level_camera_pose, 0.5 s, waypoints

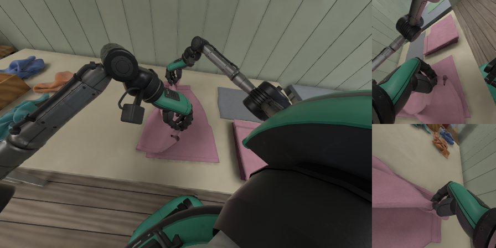R -29 390 567, 0 100 0, -98 0 22, 0, tips 9 49 120, 18 57 125, 3 61 127, -13 53 122, -27 54 110. L 0 307 223, 0 100 0, -97 0 -23, 0, tips 15 -48 120, 18 -61 125, 5 -58 124, -12 -54 122, -27 -56 109. Base. Head -35 45. Camera 462, 7 79 61, 100 -9 0
R493598392500600500402500522000t500500500i500500500m500500500r500500500l500500500 L500577306500600500403500477000t500500500i500500500m500500500r500500500l500500500 B500500500 E500500

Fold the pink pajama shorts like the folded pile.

R496600393500600500402500520000t511526485i502479490m501487493r500498499 L516586305500600500403500477000t504476486i501521491m500508496
